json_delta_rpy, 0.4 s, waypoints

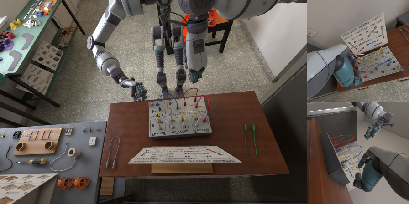R 619 -198 97, 86 26 -43, 16 68 72, 8, tips 24 38 133, 27 78 135, 8 54 93. L 638 60 333, -25 -5 -97, -95 -17 25, 8, tips 24 -38 133, 26 -78 136, 9 -54 93. Base. Camera 1030 -27 799, -49 -12 -86, 3 99 -16

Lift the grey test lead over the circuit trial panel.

{"right": {"position": {"x": 14.9, "y": -24.8, "z": -4.4}, "rotation": {"roll": 10.7, "pitch": 9.1, "yaw": -21.4}, "grip": 0.08, "thumb": {"thumb_x": 0.6, "thumb_y": -0.6, "thumb_z": -0.1}, "index": {"index_x": 0.6, "index_y": -0.3, "index_z": -0.1}, "middle": {"middle_x": -0.2, "middle_y": -0.1, "middle_z": -0.6}}, "left": {"position": {"x": 0.1, "y": 0.0, "z": -0.1}, "thumb": {"thumb_x": 0.4, "thumb_y": -0.3, "thumb_z": 0.5}, "index": {"index_x": -0.1, "index_y": 0.2, "index_z": 0.0}, "middle": {"middle_x": 0.0, "middle_y": -0.1, "middle_z": 0.2}}}
